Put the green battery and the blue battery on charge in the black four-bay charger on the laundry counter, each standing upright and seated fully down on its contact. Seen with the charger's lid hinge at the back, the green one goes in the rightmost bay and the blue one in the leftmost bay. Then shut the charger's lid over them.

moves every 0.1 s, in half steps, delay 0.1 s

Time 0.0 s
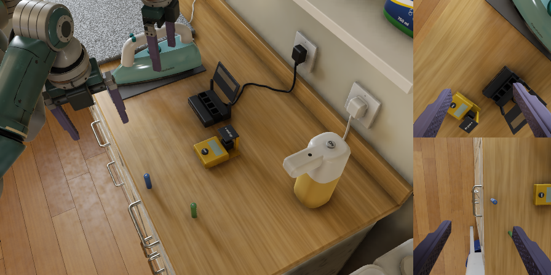C551 R450629360505599512593491536080e426591307 L474639423500600500530500595080e439602460

hold
R500494500 L500494500
R500482500e500482500 L500482500e500482500
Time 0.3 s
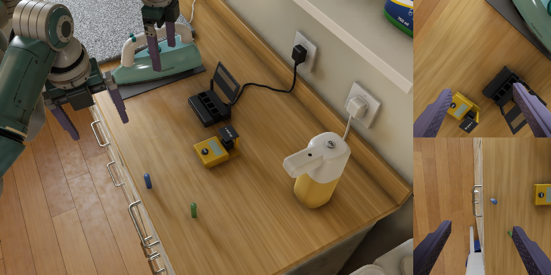C551 R450628360505599512593491536080e426591307 L473639423500600500530500595080e439602460

R500464500e500464500 L500464500e500464500
R500450500e500452500 L500450500e501454498
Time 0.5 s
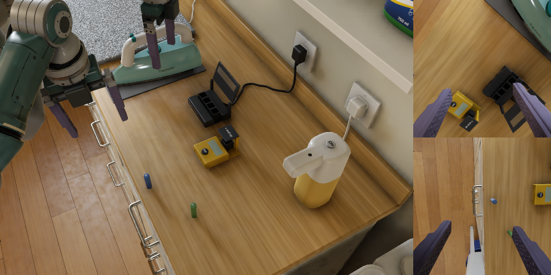C551 R450624360505599512593491536080e426587307 L473635423500600500530500595080e439599460

R500500500e501496498 L500500500e497492501
Re500522500 Le499520502
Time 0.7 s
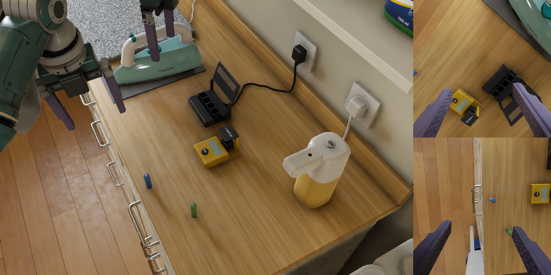C551 R451622360505599512593491536080e426585307 L474633423500600500530500595080e439596460

hold
hold
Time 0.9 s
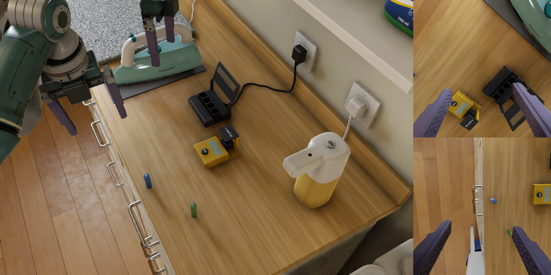C551 R450625360505599512593491536080e426587307 L473636423500600500530500595080e439599460

hold
L499502496500504500460
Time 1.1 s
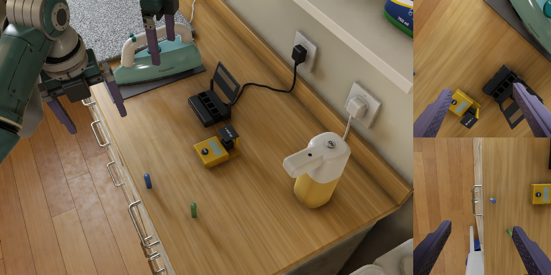C551 R450624360505599512593491536080e426587307 L474635423500600500530500595080e439599460

L502508482497522497500e500496500
L507514464495544492500e499490502
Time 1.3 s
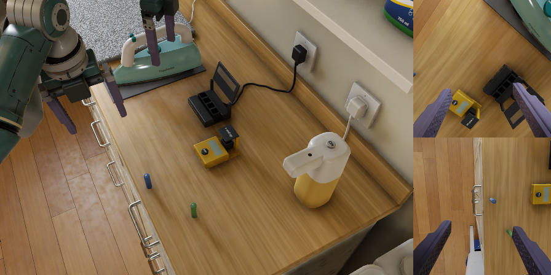C551 R450624360505599512593491536080e426587307 L474636421501600499536500593080e439599460

L508518454493558489500e503492499
L507520450492564487500
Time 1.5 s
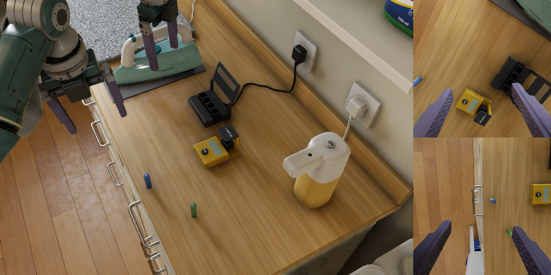C551 R450624360505599512593491536080e426587307 L475638417504600497554500584068e440598459

L506520447493566485500
L508518448493566483500
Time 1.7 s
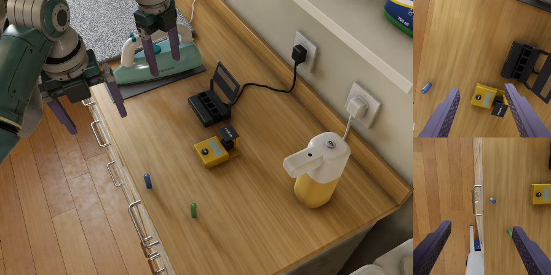C551 R450625360505599512593491536080e426587307 L475640411508599493573499569050e440599459

L509516450495566483500
L509516452498566482500
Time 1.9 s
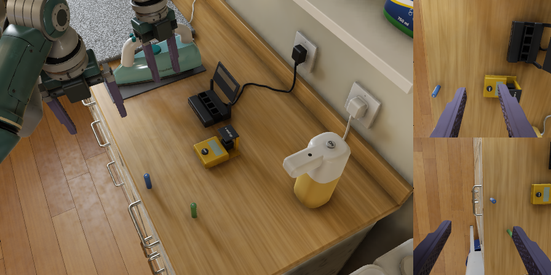C551 R450624360505599512593491536080e426587307 L476642406512599489587495550040e441600458

L507518451499566480500
L507518451499566478500
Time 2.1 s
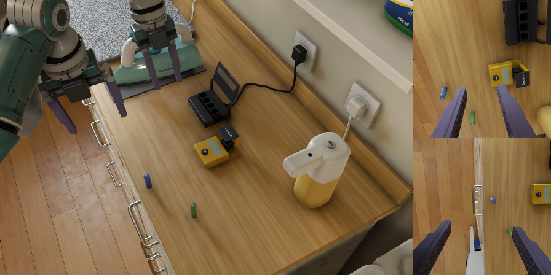C551 R450624360505599511593491536080e426587307 L477644401516598485595489528040e442602456

L508516454500566477500
L508516454502564475500
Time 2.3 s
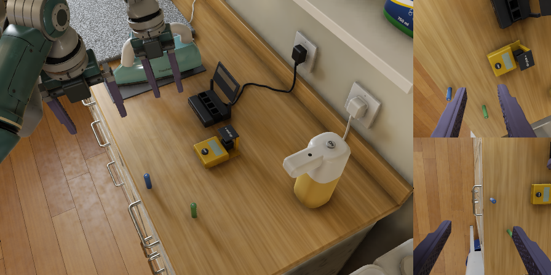C551 R450624360505599511593491536080e426587307 L478645396519596481598481505040e442603455

L506516453505564474500
L506516453505564474500
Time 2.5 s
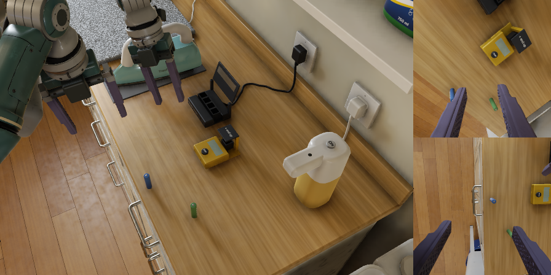C551 R450624360505599511593491536080e426587307 L478647391523595478594472481040e443605454

L508516454505562474500
L508516454506560470500
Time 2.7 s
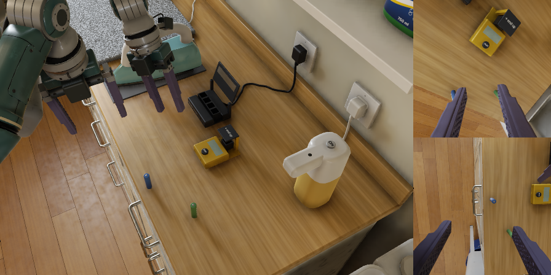C551 R450624360505599511593491536080e426587307 L479649386527593474585465461040e444606452

L506516453509562469500
L505516455511560470500
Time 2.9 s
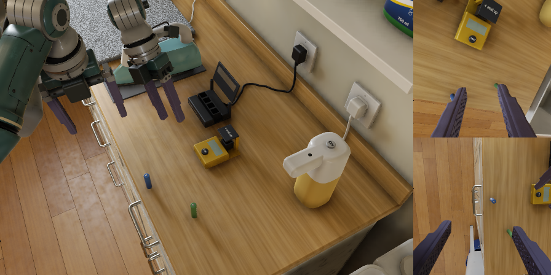C551 R450624360505599511593491536080e426587307 L480651382531591471570458442040e444608451

L508514454511560468500
L508514454512558466500
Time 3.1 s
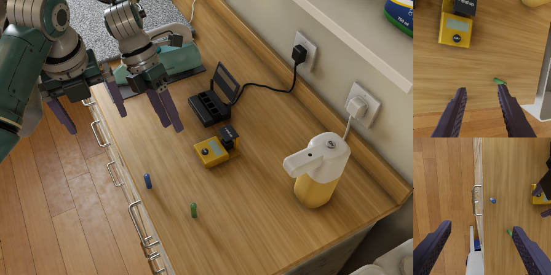C551 R450624360505599511593491536080e426587307 L481652377534588467550454427040e445609449

L507516456512558466500
L505518455513558464500
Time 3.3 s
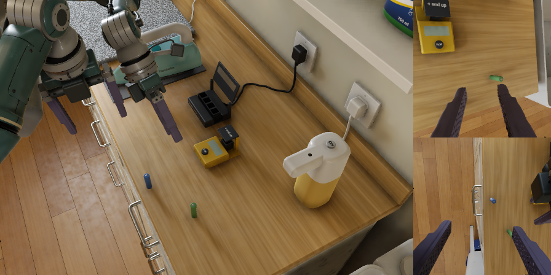C551 R450624360505599511593491536080e426587307 L481654372537586464528453417040e446610447

L507520456515556463500
L507522456517554464500
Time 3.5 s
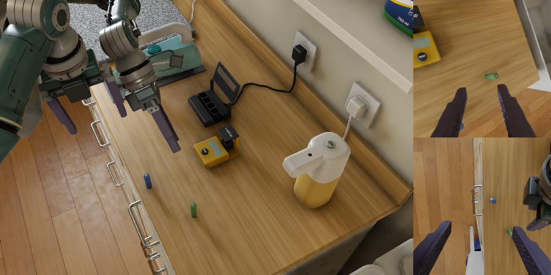C551 R450624360505599511593491536080e426587307 L482656367541582460504455411040e446612445

L509526457518554462500
L509528458519554460500
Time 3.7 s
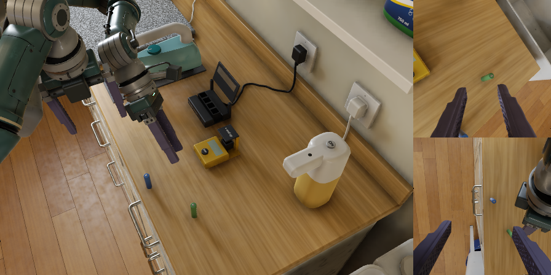C551 R450624360505599511593491536080e426587307 L483659363544579458480462409040e447613443

L509532463519552460500
L510536465519550458500
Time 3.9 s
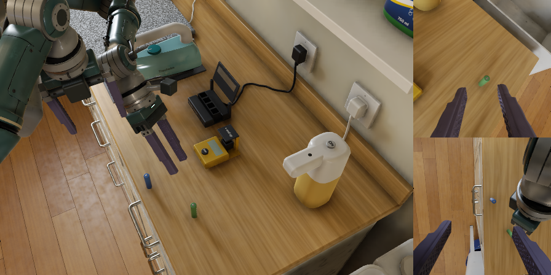C551 R450624360505599511593491536080e426587307 L484662359547576454459473413040e447614441

L510542467522548457500
L510544472521544461500
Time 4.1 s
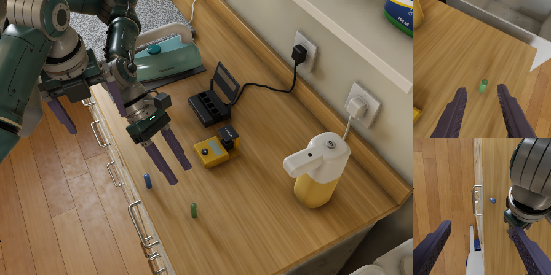C551 R450624360505599511593491536080e426587307 L485666355550572452441488420040e447616439

L509542482513530475500
L506538489506514489500
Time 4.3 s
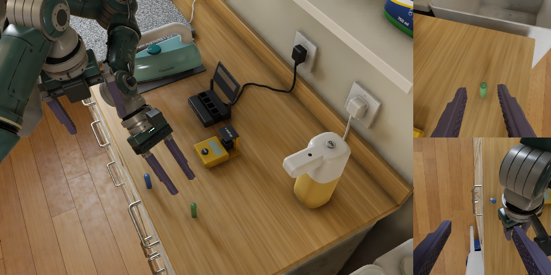C551 R450624360505599511593491536080e426587307 L486671353551569449431499428040e447618437

L504524495
hold
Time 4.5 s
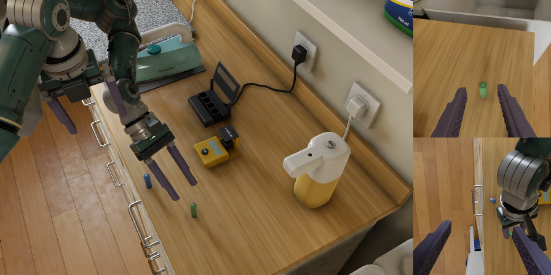C551 R450624360505599511593491536080e426587307 L487674352551569449429500429040e447619436

hold
hold
L506512494
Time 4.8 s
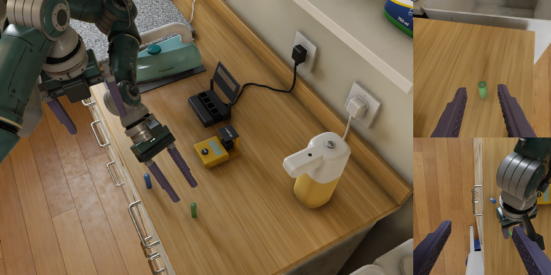C551 R450624360505599512593491536080e426587307 L487674352551569449430500429040e447619436

L513524488500498500490
L518536481
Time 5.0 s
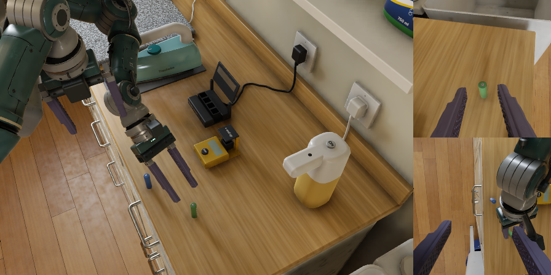C551 R450624360505599512593491536080e426587307 L488675351551569449430500429040e447620434

L518538481500500500483
L517532483
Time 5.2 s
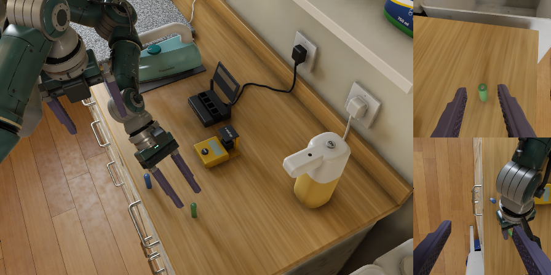C551 R450624360505599511593491536080e426587307 L489678350551569450430500428040e447621432

L513522488
L506512494
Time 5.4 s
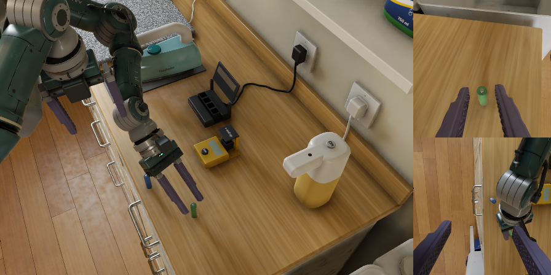C551 R450624360505599511593491536080e426587307 L491682348551569449430500429024e447623428

hold
hold
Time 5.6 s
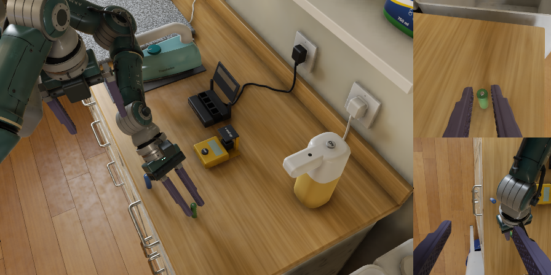C551 R450624360505599511593491536080e426587307 L492683347551569449430500429023e447623428

L500498500500500500477
hold
L500500500
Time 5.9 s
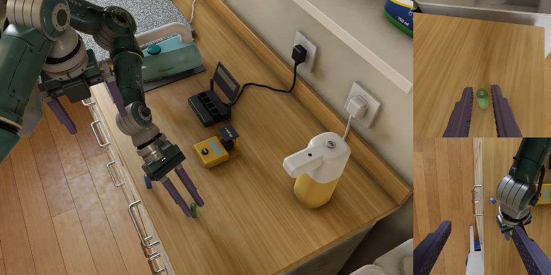C551 R450624360505599512593491536080e426587307 L492683347551569449430500429023e447623428

hold
hold
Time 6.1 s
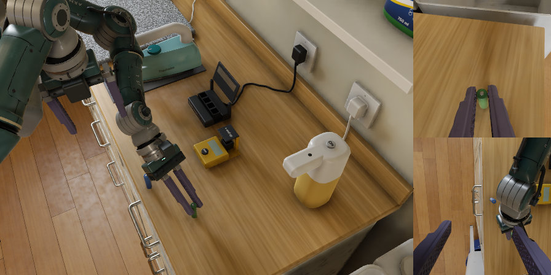C551 R450624360505599512593491536080e426587307 L492683347551569449430500429013e447623428

hold
L500496500
L500478500500498500500
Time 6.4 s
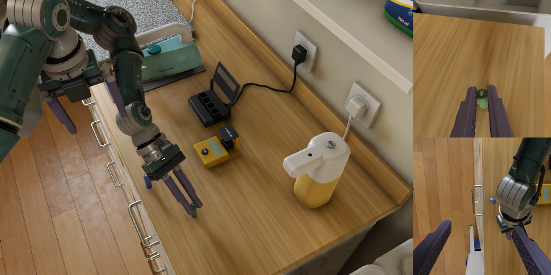C551 R450624360505599512593491536080e426587307 L492683347551569449430500429013e447623428

L501454503500494500500
L505428521500484500500
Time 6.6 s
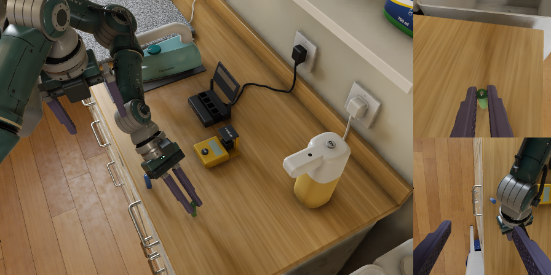C551 R450624360505599512593491536080e426587307 L492679347552569450431500427013e448621429

L510416544500472500500
L515436576500464500500
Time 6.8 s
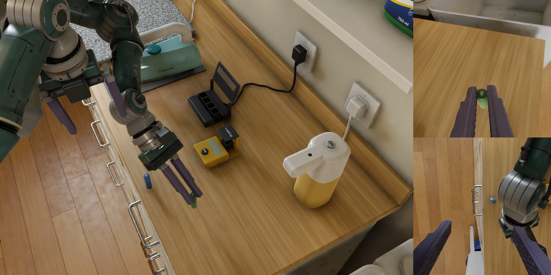C551 R450624360505599512593491536080e426587307 L492670351556569455438500422013e448618432

L519464600500460500500
L521488614500458500500
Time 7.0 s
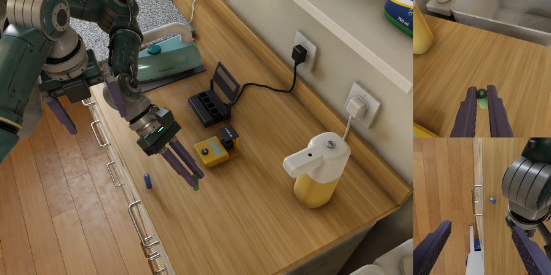C551 R450624360505599512593491536080e426587307 L494666362562569463450500414013e447617438

L521496612501458498500
L521500612501458498500
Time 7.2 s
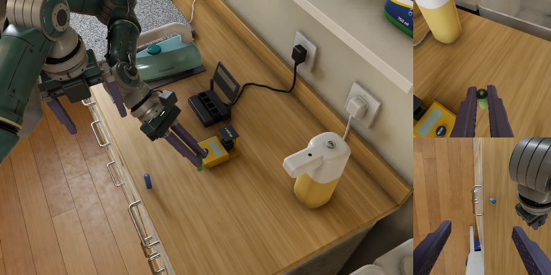C551 R450624360505599512593491536080e426587307 L496665373567569473463500407013e445616443

L520500611500460500500
L520502611500460500500
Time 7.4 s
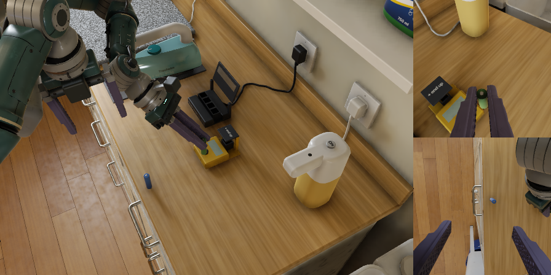C551 R450624360505599512593491536080e426587307 L498665385570569483477500403013e443615448

L521502614502458501500
L520500616502460501500
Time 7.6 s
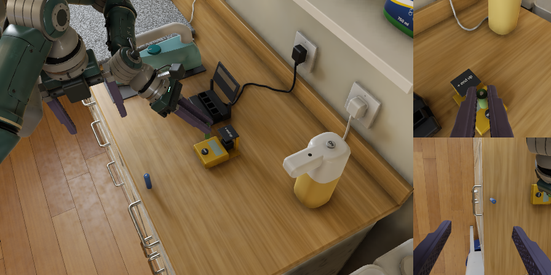C551 R450624360505599512593491536080e426587307 L501665397572569494492500400013e441613452

L520502616500460500500
L518516610500466500500
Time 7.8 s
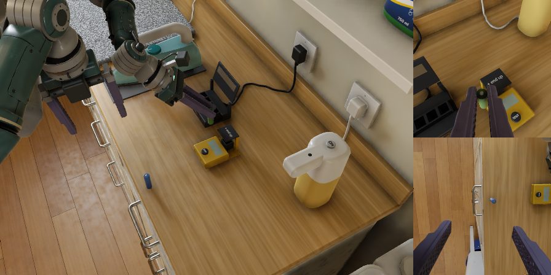C551 R450624360505599512593491536080e426587307 L503665409572569504506500400013e438611456

L516530597502472501500
L509540563502484501500
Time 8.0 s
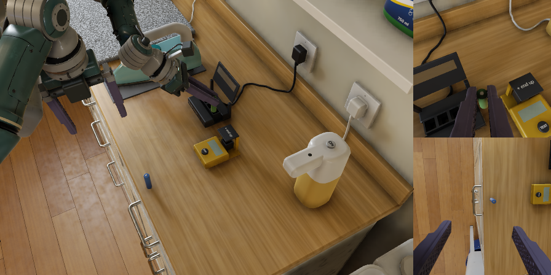C551 R450624360505599512593491536080e426587307 L504668419571569512516500401013e436610459

L503540527
L500528506500498500500
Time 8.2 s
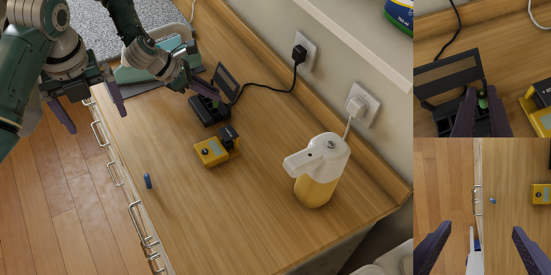C551 R450624360505599512593491536080e426587307 L505673423571569514519500402013e435611459

hold
hold
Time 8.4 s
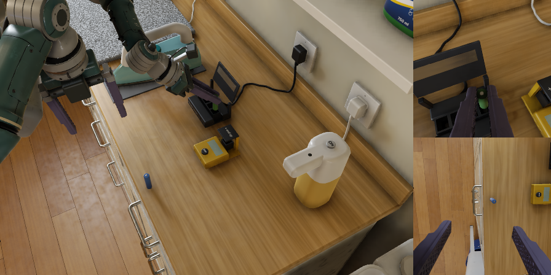C551 R450624360505599512593491536080e426587307 L505674423571569514519500402013e435612459

hold
L501500498
hold
L498500499
L494502498
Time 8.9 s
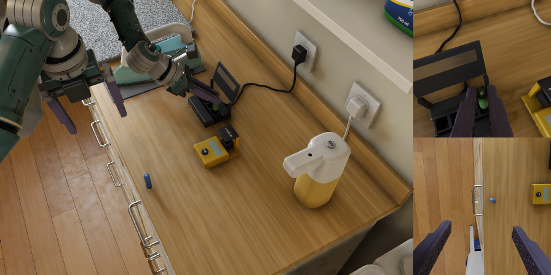C551 R450624360505599512593491536080e426587307 L505674423571569514519500402013e435612458

L496504499
L498508499
